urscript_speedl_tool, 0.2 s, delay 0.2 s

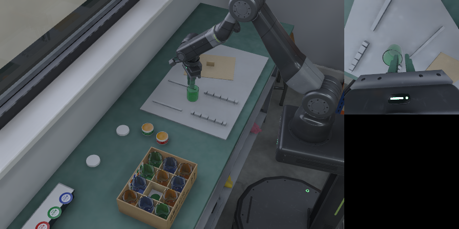R 72 1169 1311, 0 100 0, -33 0 94, 18. Base. Camera 2066, -1 72 69, 100 1 0

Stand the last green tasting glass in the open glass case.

speedl(in_tool([0.000, 0.000, 0.000, 0.00, 0.00, 0.00]), a=5)
rq_move(212)
set_base([0.000, 0.000, 0.00])
